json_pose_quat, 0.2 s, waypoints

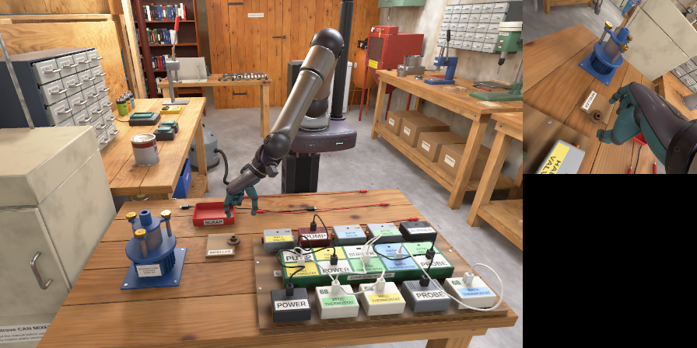R 485 -360 133, 6 -1 -100, -6 -100 0, 40, tips 15 9 124, 15 84 125, 6 44 74, -10 41 66, -22 39 60. Base. Camera 1284 -422 670, -88 14 -45, 16 99 -1
{"arm": {"position": [0.485, -0.360, 0.133], "rotation": [0.003, 0.999, -0.030, 0.029], "gripper": 0.040, "thumb": [0.015, 0.009, 0.124], "index": [0.015, 0.084, 0.125], "middle": [0.006, 0.044, 0.074], "ring": [-0.010, 0.041, 0.066], "little": [-0.022, 0.039, 0.060]}, "base": [0.000, 0.000, 0.000]}

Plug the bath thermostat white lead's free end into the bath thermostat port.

{"arm": {"position": [0.473, -0.384, 0.088], "rotation": [0.002, 1.000, -0.030, 0.006], "little": [-0.021, 0.039, 0.059]}}
